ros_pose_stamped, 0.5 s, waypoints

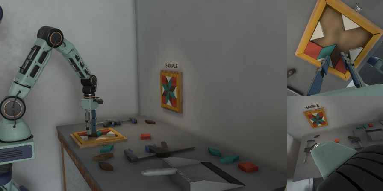R 428 178 46, 0 1 -100, -71 -71 -1, 44. Base. Camera 12 -1453 472, 41 90 -14, 91 -42 -3
pose: {position: {x: 0.4281, y: 0.1780, z: 0.0461}, orientation: {x: -0.924, y: 0.382, z: -0.001, w: 0.003}}
gripper: {position: 0.0443}
base: {forward: 0.0000, left: 0.0000, turn_left: 0.000}

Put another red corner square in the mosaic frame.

pose: {position: {x: 0.4352, y: 0.1734, z: 0.0589}, orientation: {x: -0.926, y: 0.378, z: -0.001, w: 0.004}}
base: {forward: -0.0001, left: 0.0000, turn_left: 0.000}
